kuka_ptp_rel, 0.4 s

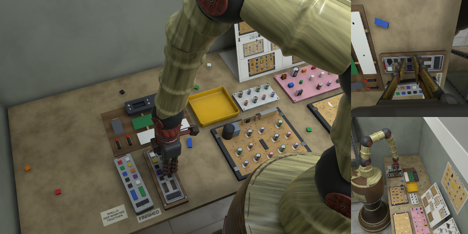R joints 27 16 58 95 1 11 -61, 398 -183 47, 0 0 -100, -55 83 0, 24. Torso joints 273. Base. Camera 290 287 957, 11 -59 -80, -98 -21 2

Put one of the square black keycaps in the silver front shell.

PTP_REL {A1 0.08, A2 -0.91, A3 -0.67, A4 0.50, A5 -1.98, A6 0.84, A7 1.86}
GRIP(33.7)
